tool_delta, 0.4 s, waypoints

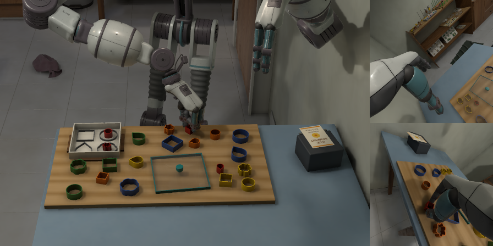R 29 1252 1734, 0 100 0, 68 1 -74, 9, tips 22 36 153, 24 78 155, 9 53 89. L 219 798 1440, 0 100 0, 27 0 96, 119, tips 21 13 152, 30 -130 154, 6 -130 154. Base. Camera 2077, 1 58 81, 100 -1 0

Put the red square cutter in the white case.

R500500495500500500491t500506499i500494499m500500495 L500500500 B500500500
